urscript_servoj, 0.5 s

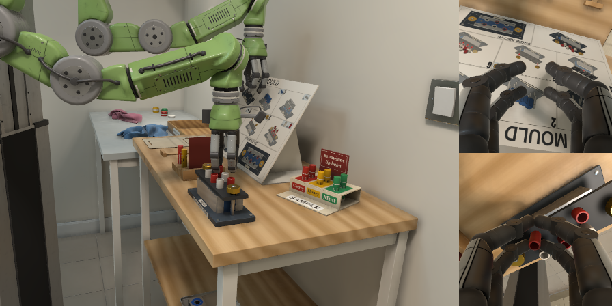R joints -17 -7 54 61 129 135 -123, 498 -68 83, 3 0 -100, 0 -100 0, 0, tips 18 -8 144, 18 6 143, -18 11 145, -18 -14 146. L joints 11 -3 84 37 105 165 44, 523 281 235, 0 0 -100, -65 76 0, 23, tips 18 19 147, 18 -20 146, -18 -19 146, -18 19 146. Torso joints 825. Base. Camera 601 -901 346, -11 96 -26, 99 12 4
servoj([-0.3049, -0.1251, 0.9472, 1.0575, 2.2572, 2.3504, -2.1421]) # right
rq_move(255) # right
set_thumb([0.018, -0.008, 0.144]) # right
set_index([0.018, 0.006, 0.143]) # right
set_middle([-0.018, 0.011, 0.145]) # right
set_ring([-0.018, -0.014, 0.146]) # right
servoj([0.1866, -0.0482, 1.4707, 0.6431, 1.8288, 2.8812, 0.7736]) # left
rq_move(209) # left
set_thumb([0.018, 0.019, 0.147]) # left
set_index([0.018, -0.020, 0.146]) # left
set_middle([-0.018, -0.019, 0.146]) # left
set_ring([-0.018, 0.019, 0.146]) # left
set_torso([0.825])
set_base([0.000, 0.000, 0.0000])

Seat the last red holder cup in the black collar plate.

servoj([-0.3040, -0.1248, 0.9454, 1.0585, 2.2592, 2.3473, -2.1412]) # right
rq_move(243) # right
set_thumb([0.018, -0.012, 0.145]) # right
set_index([0.018, 0.011, 0.146]) # right
set_middle([-0.018, 0.009, 0.145]) # right
set_ring([-0.018, -0.009, 0.145]) # right
servoj([0.1863, -0.0470, 1.4701, 0.6424, 1.8287, 2.8812, 0.7738]) # left
set_middle([-0.018, -0.019, 0.147]) # left
set_base([0.000, 0.000, 0.0003])
